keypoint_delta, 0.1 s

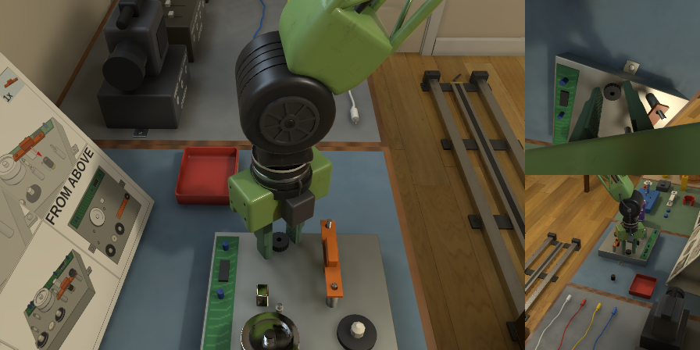R 15 502 368, 0 100 0, 84 0 54, 34. Base. Camera 540, -1 71 70, 100 1 0

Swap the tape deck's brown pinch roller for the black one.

R500479500498500505504500495 B500500500
